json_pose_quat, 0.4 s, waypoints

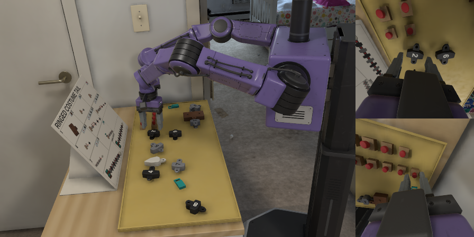R 660 -138 842, -1 0 -100, 71 -70 0, 27. L 577 74 842, 0 0 -100, -100 -1 0, 60. Base. Camera 55 1128 1500, 32 -82 -48, -94 -32 -8
{"right": {"position": [0.660, -0.138, 0.842], "rotation": [0.001, -0.922, -0.387, 0.004], "gripper": 0.027}, "left": {"position": [0.577, 0.074, 0.842], "rotation": [0.002, 0.709, -0.705, 0.000], "gripper": 0.060}, "base": [0.000, 0.000, 0.000]}

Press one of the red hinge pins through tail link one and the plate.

{"right": {"position": [0.659, -0.138, 0.829], "rotation": [0.000, -0.921, -0.390, 0.004]}, "left": {"rotation": [0.001, 0.708, -0.706, -0.001]}, "base": [0.000, 0.000, -0.001]}
